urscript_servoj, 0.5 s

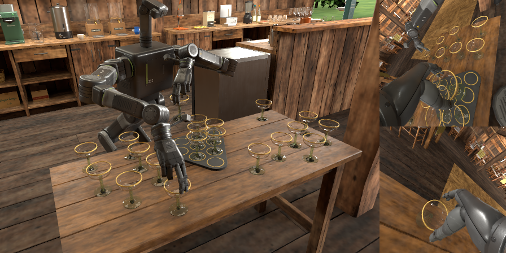R joints 102 53 -105 65 -108 53 -136, 657 -462 871, 0 -1 -100, 92 -38 0, 96, tips 15 -12 123, 23 106 124, 6 107 126, -10 41 66, -22 39 60. L joints 89 13 -66 117 71 -83 35, 353 -98 980, 0 0 -100, -42 91 0, 78, tips 16 -2 125, 24 -95 125, 6 -95 125, -10 -43 56, -22 -42 51. Torso joints 218. Base. Camera 1185 -998 1423, -59 68 -43, 76 64 -2
servoj([1.7783, 0.9230, -1.8251, 1.1372, -1.8860, 0.9220, -2.3769]) # right
rq_move(0) # right
set_thumb([0.015, -0.012, 0.123]) # right
set_index([0.023, 0.106, 0.124]) # right
set_middle([0.006, 0.107, 0.126]) # right
set_ring([-0.010, 0.041, 0.066]) # right
set_little([-0.022, 0.039, 0.060]) # right
servoj([1.5455, 0.2287, -1.1515, 2.0465, 1.2437, -1.4473, 0.6047]) # left
rq_move(48) # left
set_thumb([0.016, -0.002, 0.125]) # left
set_index([0.024, -0.095, 0.125]) # left
set_middle([0.006, -0.095, 0.125]) # left
set_ring([-0.010, -0.043, 0.056]) # left
set_little([-0.022, -0.042, 0.051]) # left
set_torso([0.218])
set_base([0.000, 0.000, 0.0000])

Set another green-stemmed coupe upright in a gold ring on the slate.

servoj([1.7497, 0.9268, -1.8260, 1.1366, -1.8927, 0.8889, -2.3638]) # right
set_index([0.023, 0.107, 0.124]) # right
set_middle([0.006, 0.107, 0.125]) # right
set_ring([-0.010, 0.040, 0.066]) # right
set_little([-0.021, 0.039, 0.059]) # right
servoj([1.5087, 0.2474, -1.1822, 2.0819, 1.1896, -1.4256, 0.6117]) # left
rq_move(88) # left
set_thumb([0.017, -0.044, 0.120]) # left
set_index([0.022, -0.069, 0.125]) # left
set_middle([0.006, -0.074, 0.123]) # left
set_little([-0.021, -0.042, 0.050]) # left
set_base([0.000, 0.000, -0.0001])
